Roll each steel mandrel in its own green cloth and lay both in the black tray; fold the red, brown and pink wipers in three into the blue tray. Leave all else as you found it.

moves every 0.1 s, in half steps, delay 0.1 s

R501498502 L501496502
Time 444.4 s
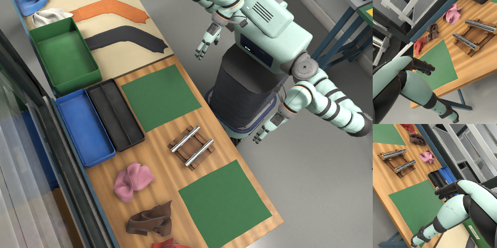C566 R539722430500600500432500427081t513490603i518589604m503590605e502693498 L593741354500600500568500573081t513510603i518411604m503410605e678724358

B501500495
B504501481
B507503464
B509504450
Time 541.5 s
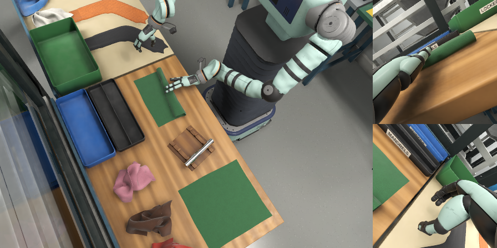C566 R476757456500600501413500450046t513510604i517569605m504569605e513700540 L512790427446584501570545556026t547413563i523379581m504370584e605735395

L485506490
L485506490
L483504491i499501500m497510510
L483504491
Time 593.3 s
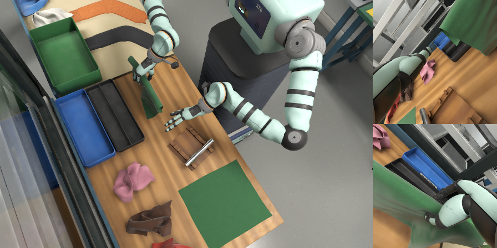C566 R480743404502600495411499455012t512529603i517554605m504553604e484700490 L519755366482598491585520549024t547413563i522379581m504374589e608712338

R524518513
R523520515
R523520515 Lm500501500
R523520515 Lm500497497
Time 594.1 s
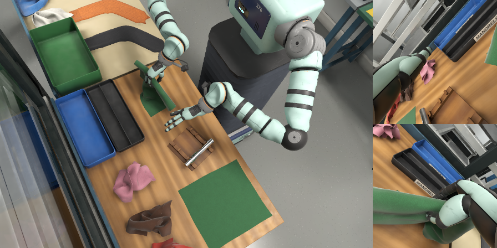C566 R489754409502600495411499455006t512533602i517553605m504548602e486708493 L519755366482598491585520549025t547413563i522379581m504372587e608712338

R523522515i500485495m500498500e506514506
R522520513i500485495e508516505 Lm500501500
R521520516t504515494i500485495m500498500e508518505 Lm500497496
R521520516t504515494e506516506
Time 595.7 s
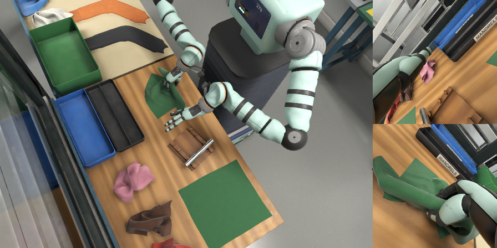C566 R508777419501600496411499455000t513536602i518550604m504545602e493723497 L519755366482598491585520549024t547413563i522379581m504374589e608712338

R511506507503500501500e505506497 Lm500497497
R505500504m500498500
hold
Lm500500499
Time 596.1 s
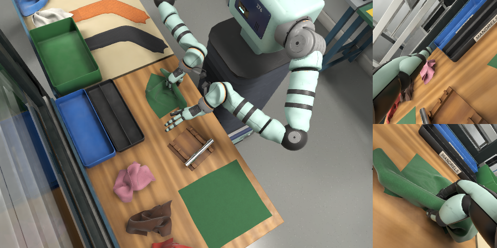C566 R509779420501600498410500455000t513536602i518550604m504545603e495724497 L519755366482598491585520549025t547413563i522379581m504372588e607712338

Lm500500499
hold
Lm500501500
Lm500497496
hold
R501498502
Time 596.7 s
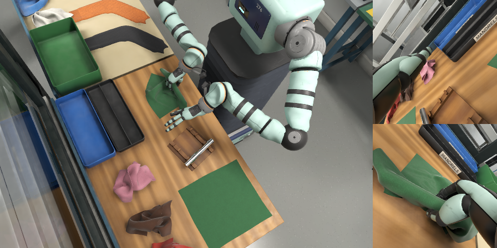C566 R509779420501600498410500455000t513536602i518550604m504545603e495724497 L519755366482598491585520549023t547413563i522379581m504376591e607712338

R501500502
R501502502t502515493i499486495
Rt501506498i500492498m500502501
Rt500494501i500501500m500507502
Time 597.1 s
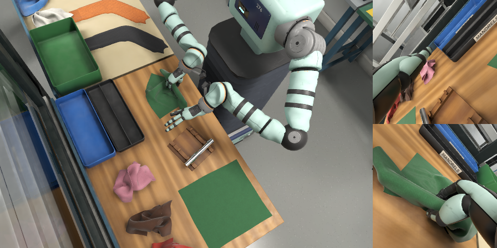C566 R509779420501600498411500455000t513536602i517550604m504545603e495724497 L519755366482598491585520549024t547413563i522379581m504374589e607712338

Rt500489502i501504501m500509502
Rt500490502
Rt500493501i500502500
Rt501495501i500503500m500502500
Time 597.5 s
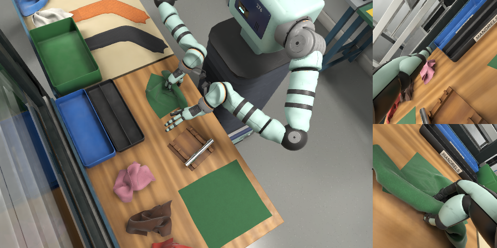C566 R509780420501600498411500455017t512525604i518554606m504554605e495725497 L519755366482598491585520549024t547413563i522379581m504374589e607712338

Ri500502500
Rt501497500i500503500m500502499
Rt500499499i500501500m500502499 Lm500501500
Rt500501499 Lm500497497
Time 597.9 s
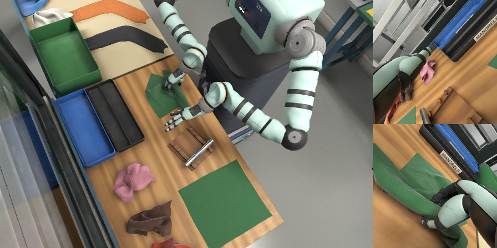C566 R509779420501600498411500455025t513519605i518557605m504557605e495724497 L519755366482598491585520549024t547413563i522379581m504374589e607712338

Rt500502500
Rt499500500i500502500m500501500
Lm500500499
Rt500498500i500504500m500503501 Lm500500499
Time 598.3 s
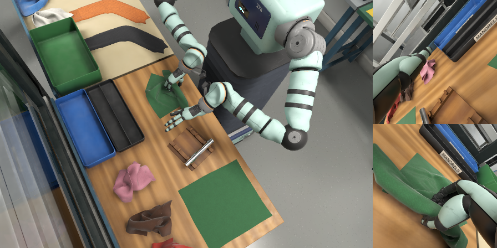C566 R509779420501600498411500455025t513520605i518558605m504558605e495724497 L519755366482598491585520549025t547413563i522379581m504372587e607712338

Rt500498500
Rm500502500 Lm500501500
Lm500497496
Rt500497500i500502500m500502500
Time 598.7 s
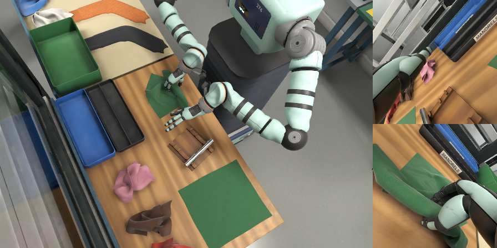C566 R509779420501600498411500455031t512518605i518561605m504561605e495724497 L519755366482598491585520549023t547413563i522379581m504376591e607712338

hold
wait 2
Rt500497500i500503500m500503500
hold
hold
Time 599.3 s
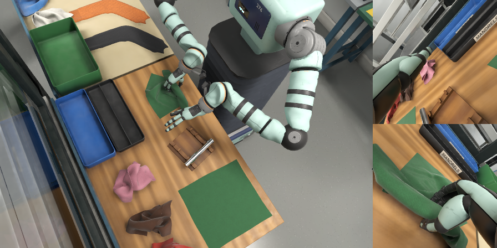C566 R509779420501600498411500455038t512514605i518565605m504564605e495724497 L519755366482598491585520549024t547413563i522379581m504374589e607712338

hold
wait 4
R502492503m500501500
R501486502t501498500i500502500m500502500 Lm500501500
R501480502501500502500 Lm500497497
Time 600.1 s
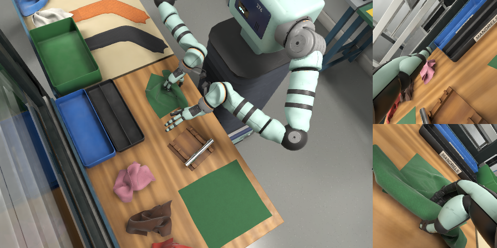C566 R509779420501600498411500455041t512513605i518566605m503566605e495724497 L519755366482598491585520549024t547413563i522379581m504374589e607712338

R501474502503500501500t500498500m500502500
R501470502503500501500t500498500i500501500
R501468502 Lm500500499
R499468503 Lm500500499
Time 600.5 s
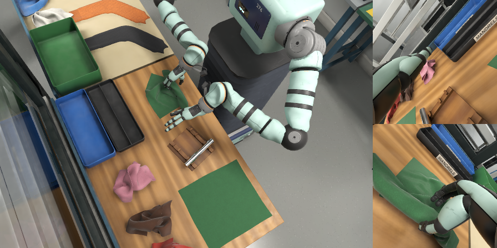C566 R509773420500600499411500455045t513511605i518568605m503568605e494724496 L519755366482598491585520549025t547413563i522379581m504372587e607712338

R496468505e488482500
R492470510500498500500 Lm500501500
R487470513500496500500 Lm500497496
R485474514500494500500
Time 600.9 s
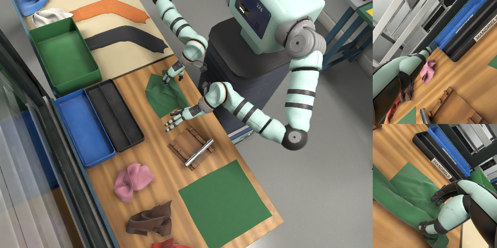C566 R508767421500600499411500454046t513510605i518568605m503568605e492720497 L519755366482598491585520549023t547413563i522379581m504376591e607711338

R487478513
R488482512500496500500
R491488508
R496492505
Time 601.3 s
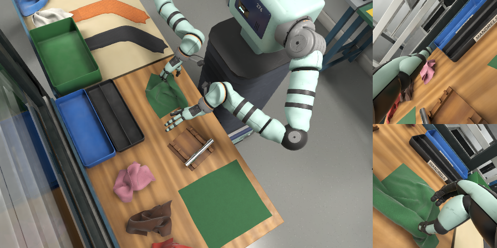C566 R505763423500600499413500451046t513510605i518568605m503568605e489717501 L519755366482598491585520549024t547413563i522379581m504374589e608712338

hold
hold
hold
R499498503 L503498510502502496500
R496498505t500501500 L506500518502504492500
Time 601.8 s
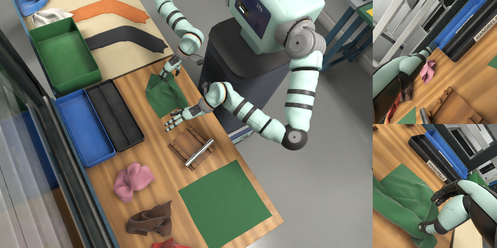C566 R504763424500600499413500451046t513510605i518568605m503568605e489716501 L519755366482598491585520549024t547413563i522379581m504374589e608712338

R492498507501498502500 L507500528502506487500
R488498507i500499500m500499500 L508502537504508484500m500501500e472496500
R485500509500498500500t500506500i499496500m500498500 L509506543505510481500m500497497
R483500510500496500500t500502500i500498500 L509510546504514479500
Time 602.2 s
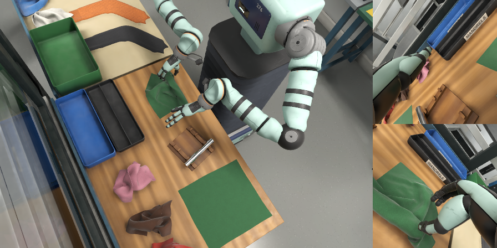C566 R503763424499600500413500450045t513511605i518568605m503568605e488716503 L521756372491599494588511545024t547413563i522379581m504374590e604711338

R483500510500496500500t500507499i500496499m500497499 L508512549503516477500
R483502510500496500500t500501500i500499500m500498500 L509512546501514478500m500500499
R483504510500494500500t500503500i500497500 L509514546500516481500m500500499
R481506511500494500500t500499500i500499500m500498500 L507516547500518481500
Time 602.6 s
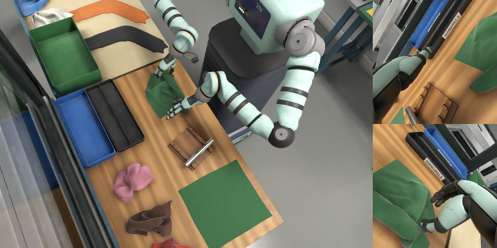C566 R498764426500600500415500448036t513516604i518564605m503565605e487714506 L523759381506600496593496536025t547413563i522379581m504372588e596713340

R480506510500494500500t500504500i500497500 L504518546499518482500m500501500
R478508511500494500500t500502500m500497500 L504520546497518483500m500497496
R478514511500492500500t500503500m500499500 L505522548497522483500
R478522511500492500500t500509498i500494499m500496499 L504522549495524484500
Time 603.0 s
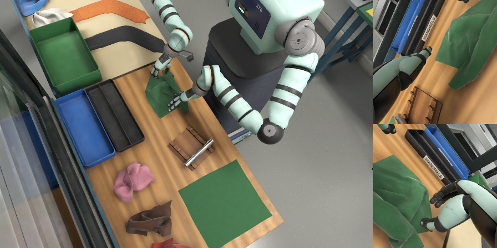C566 R494766428500600500417500444032t513518604i518561605m504563605e486712511 L524764391519598492596483523023t547413563i522379581m504376591e588715344

R480530510500492500500t500501500i500499500m500499500 L504528542495522487500
R485532509500494500500t500507498i500495499m500497499e502500511 L502532531495516491500
R490532506t500496501i500502501m500499501e503504505 L502534520
R495530503e505510501 L503534510500502500500
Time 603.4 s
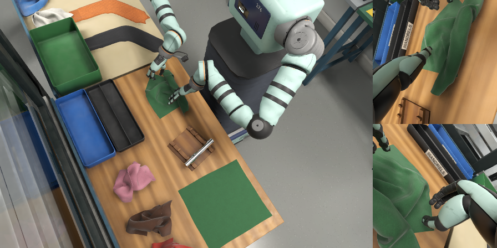C566 R489772430500600501421500439024t513523604i518558605m504561605e486712514 L525771400527595485596474509024t547413563i522379581m504374589e582719350

R498524501 L505528504
R501516502 L503520501
R503508501 L502510499
hold
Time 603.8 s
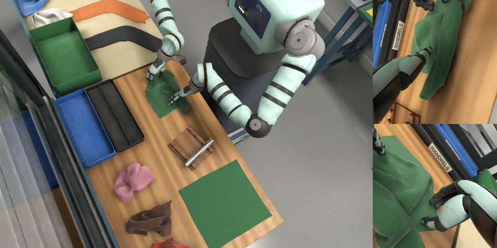C566 R488778431500600501421500439028t513519604i518560606m504560606e487714515 L525777401527595484596473508024t547413563i522379581m504374589e583722352

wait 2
Lm500501500
Lm500497497
R502496499
hold
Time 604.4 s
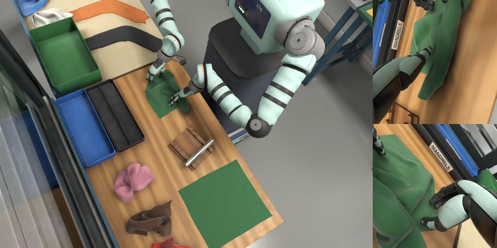C566 R488779431500600501421500439028t513519605i518560606m504560606e488715514 L525778401527595485596474508024t547413563i522379581m504374589e583722352

Lm500500499
Lm500500499
hold
L502498499m500501500
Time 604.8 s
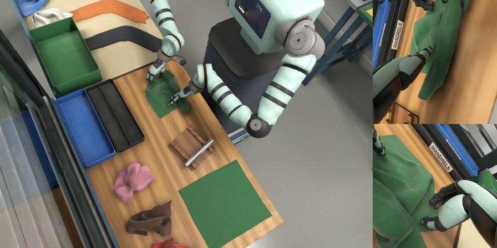C566 R488779430500600501421500439028t513519605i518560606m504560606e487715514 L525778401527595485596474508024t547413563i522379581m504374590e583722352

R503500501 L502500499m500497496
R503502501 L503500501
L503500501
R501500502 L501502502
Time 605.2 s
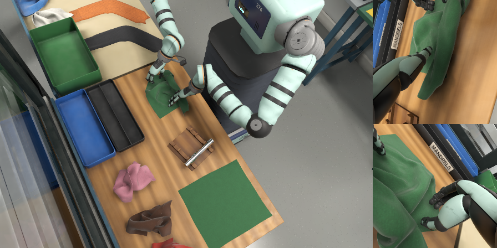C566 R488779430500600501421500439028t513519605i518560606m504560606e488715514 L525778401527595485596474508024t547413563i522379581m504374590e583722352

R501500502
R500500500 L503500501
R500502500500498500500 Lm500497496
R500502500500494500500 L502502499m500500499
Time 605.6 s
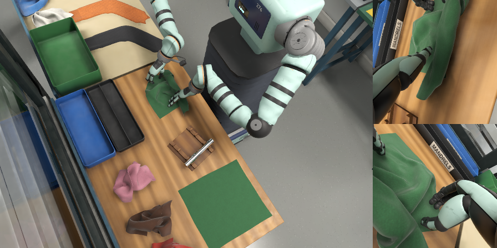C566 R488780430500600501421500439028t513519605i518560606m504560606e488715514 L525779401527595485596474508024t547413563i522379581m503373589e583723352

R497502499500492500500 L502502496m500499498
R495502499500490500500 L503502493m501499497
R493502500500488500500i500501500m500501500 L504502491m501499497
R490502499500486500500 L504502491m500499496
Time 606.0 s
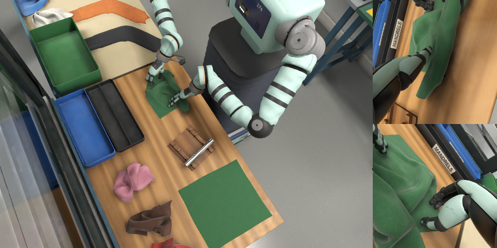C566 R487780430500600500425500434028t513518605i518559605m504559605e487714515 L526779400526595485596475508025t547413563i522379581m504372587e584723352

R490504499500486500500t499501500 L504502491m500499495
R490504499500486500500i500501500 L504502491m499498494
R490504499500486500500t498502500 L504500491m499499497
R490502499500486500500i500502500m500501500 L502500492m499500501
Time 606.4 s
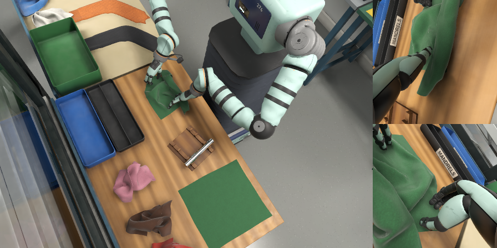C566 R485780429500600500433500426029t514517605i518559605m504559605e486711515 L527780398527595485596474508026t547413563i522379581m504370582e586722351

R491504501498486501500t497503500 L503502493
R490504499498486501500t497503499 L505502492m500501504
R490504499500484500500 L506502490m500503505
R489504497500484500500t497503499i500499500 L506504490m500503505
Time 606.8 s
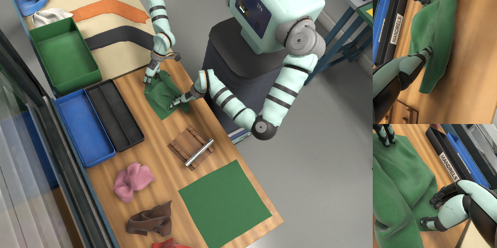C566 R484780429500600500441500419029t513519604i518560605m504560605e485709516 L527781396526595485596474507027t547413563i522379581m504369582e587722350

R491504496500486500500 L506504490i500501501m499502503
R491504496500486500500 L506504490m499503504
R489504497500486500500t498501500 L505504488m499504506
R491504496500486500500i500502501m500501501 L506504487i500502502
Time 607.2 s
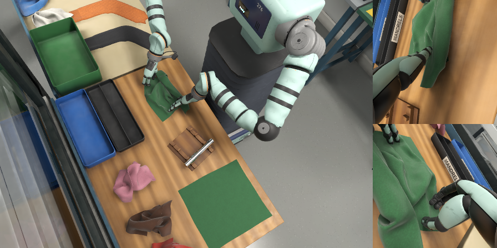C566 R482780428500600500450500413026t513520604i518558605m504559605e484706515 L528781394525595484597475507027t547413563i523379580m505368582e589721348

R491504496501486502500t498500500 L507504489m498505506
R490506494501486502500 L507504489
R490506494500486500500i500503501 L506504487i499502502m498506507
R490504494500486500500t498500501m500502501 L508504486m498506507
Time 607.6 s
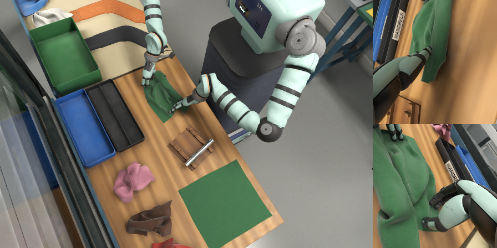C566 R480780426500600499460499409025t512520604i518557605m504558605e483704514 L529781392525596484597476507027t547413563i523379581m504368582e591721347

R491504496500484500500t499499501i500505501 L508506486m498507508
R490506494500486500500i500505500m500502501 L508506486m498508509
R490506494502488499500 L509506488
R491504496501488502500 L507506489
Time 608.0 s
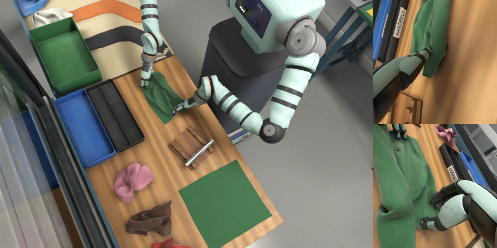C566 R479780425501600499469499405030t513518605i518561606m504559606e481700512 L530781390525596484597476507026t547413563i522380581m504369583e593720346

R493504497501490502500i500499499m499502500 L506506490m497509510
R495504499500494500500t497501499i500498500
Ri500498500 L506506494m497509510
Rt497501499 Lm497510511
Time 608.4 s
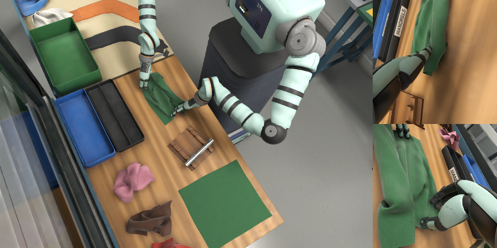C566 R477780424500600500475500403029t513519605i518561605m503560605e480697509 L530781389524596484597477507026t547413563i522380582m504369583e594719345

Ri500499500 Li500500501m497511511
Ri500499500m500502501
Rm501502501
Ri500499500
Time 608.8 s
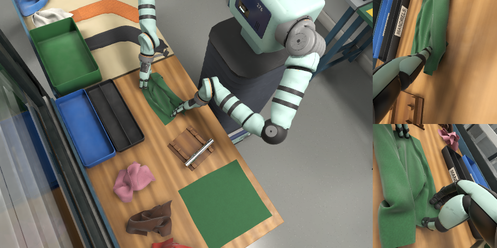C566 R477780424500600499475499403028t512520604i518560605m503560605e480697509 L530781388524596484597477507026t547413563i522380582m503370584e594719345

Ri500499500 Li500500499m498511510
Rt499500501i500499500m500501501
Li501500499m498511510
Lm499511511
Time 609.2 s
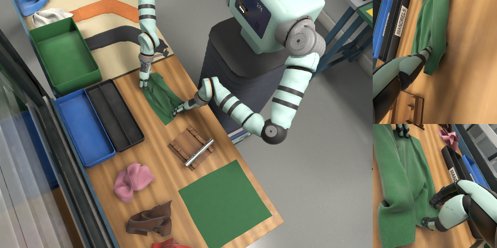C566 R477780424500600499475499403027t512520604i518559605m504560605e480697510 L530781388524596484597477507025t547413563i522380581m503371585e594719345

Rt500499500
R500504500
R500502500i500501500
R500498500t500498500 L506502499
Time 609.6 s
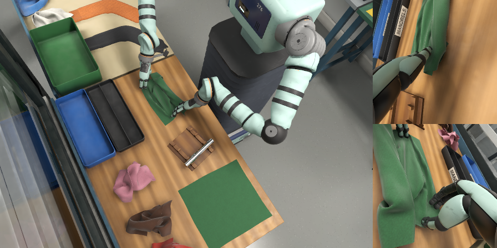C566 R477780424500600500475500403027t512520604i518559605m504560605e480697509 L530781388524596484597477507025t547413563i523380581m503371585e594719345

R500490500 L506494499m500511511
R501480502m500501500 L504486500
R503472501t501500500 L504478500m500508508
R504468502m500499499 L503474501m500507506
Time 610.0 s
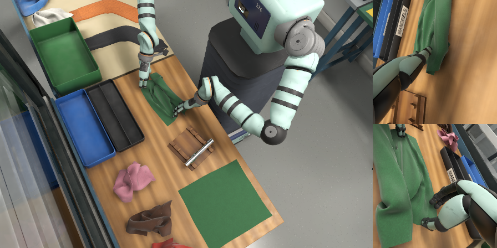C566 R477778424500600500475500403030t512518605i518560605m504561606e480696510 L530779388526595484597475507022t547413563i523380581m503378593e594718344

R503468505 L501470502m500499499
R500468512 L499470503m501492492
R499470517 L495472503m501490490
R498472520 L493472504
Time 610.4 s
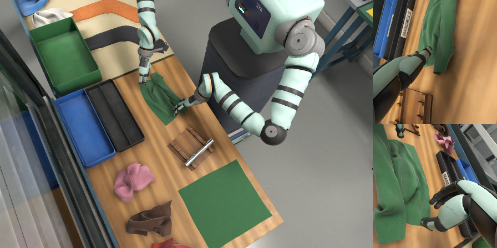C566 R477771426500600500475500403029t513518605i518560605m504560605e479691512 L530773388527595485596474508023t547413563i523380581m503376591e592715343

R497472523 L493474504
R496476525 L492480502
R498480524 L492484502
R500486519 L495488503
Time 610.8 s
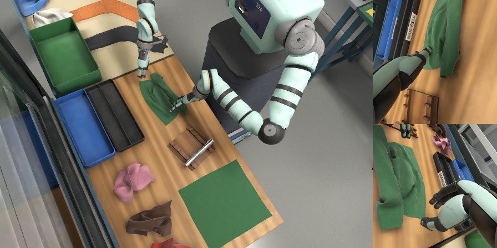C566 R476766431500600500475500403029t513518605i518560605m504560605e479686517 L528768389527595485596474508025t547413563i523380581m504372586e590713343

R501490513501500502500 L497492502
L498494501
hold
hold
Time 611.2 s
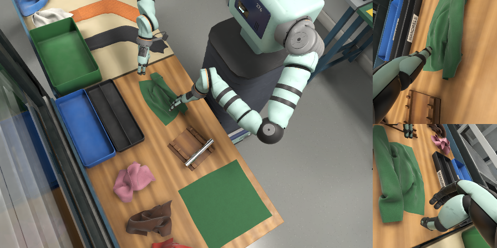C566 R475765433499600500475500403029t513518605i518560605m504560605e479684520 L527767389527595485596474508025t547413563i523380581m504372586e588712343

R503498493500496500500t500501500i500499500 L500498500498500501500
R504498484500490500500t500504500i500498500m500499500 L496498498496502500500
R506500475500486500500t501512497i500493498m500497499 L493500497493502500500
R508500467500484500500t500504500i500496500m500496500 L492502495491502501500
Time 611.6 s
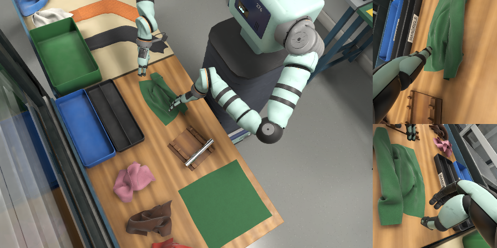C566 R476765431499600500480500402025t513521604i518558605m504559605e479684518 L526767389527595482596474508025t547413563i523380581m504372586e588712343

R510504462502480499500t500503499i500498500m500499500 L489502493490502499500
R510506459502478499500t499497501i500502501m500500501e498478434 L489504493490502499500
R507510461500478500500t500499500i500500501e501482432 L490508494491502501500
R506512464498480501500t500506499i500495499m500497500 L491508493491502501500
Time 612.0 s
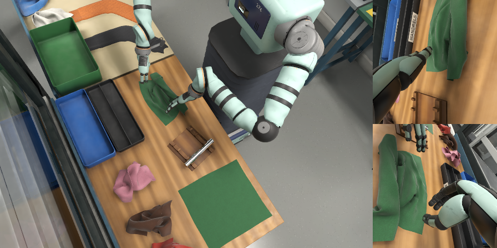C566 R477767422500600501495501400019t513525604i518556605m504557605e478680507 L524769387527593475596474508025t547413563i523380581m504372586e585713345

R507512465498484501500t500499501i500499500m500498500 L493508497
R506514471500484500500t500506499i500495499m500497499 L495512499497502499500
R506520475500484500500t500498501i500501501m500498500 L495516499
R506524478500486500500t500505499i500497499m500498499 L495520499
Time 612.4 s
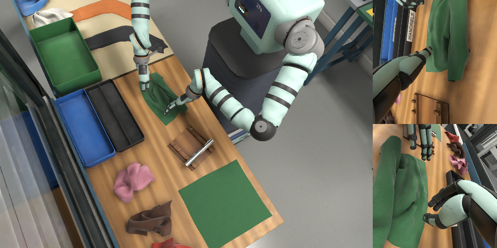C566 R478770415500600501509501400013t513528604i518552605m504555605e479683497 L522772386527592471596474508025t547413563i523380581m504372586e583714346

R504526484500490500500t500497501i500502501m500500501 L497522502
R505528488498492501500i500502500 L498522501
R502522492498494501500 L501518502
R501514495 L501512502
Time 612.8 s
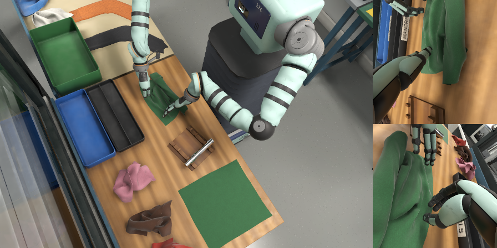C566 R478777411500600500516500401015t513526604i518553605m504554606e481693495 L521777385527592471596474508025t547413563i523380581m504372586e583716348

R502506499
hold
hold
hold
R503498501 L501498502
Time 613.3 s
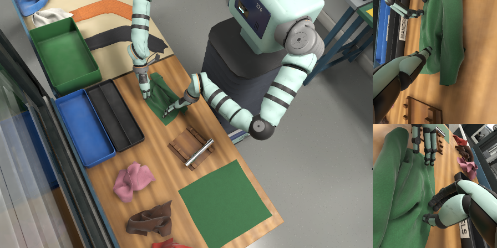C566 R478778410500600500517500401016t513525605i518554605m504554606e481696494 L521778386527592472596474508025t547413563i523380581m504372586e583717348

R503500501 L501500502
R503502501 L503502501
hold
R503500501 L500500500
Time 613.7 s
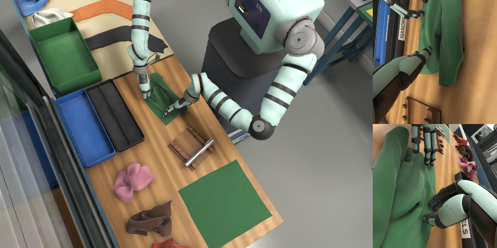C566 R478779410500600500517500401016t513525605i518554605m504554606e482696494 L521779386527592471596474508025t547413563i523380581m504372586e584718348

L500502500
R501500502 L501504502
L500502500
R500500500 L499502498
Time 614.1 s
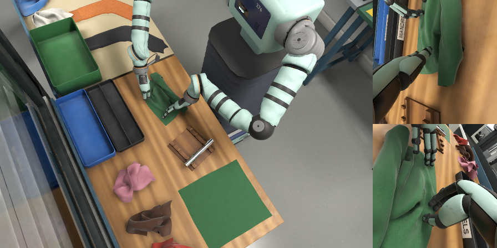C566 R478780410500600500517500401016t513525605i518554605m504554606e482697494 L520780386527592471596474508025t547413563i523380581m504371586e584718349

R497500499 L496502498
R496500498 L495500496
R495502496 L492500495i500500501
R495502496 L492502495
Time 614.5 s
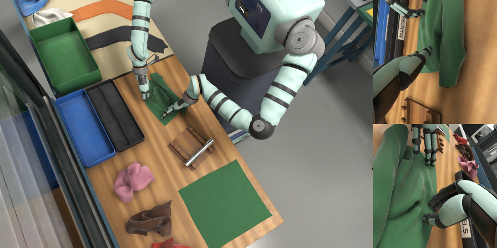C566 R477780410500600500517500401016t513525605i518554605m504553605e482698494 L519780385526592471596475508026t547413563i523379581m504371585e583718349

R495502499t499500500m500501500 L492502495
R493502497 L491502493
R493502497 L490502492i500502502m500501502
R492504498 L491502493499500498500
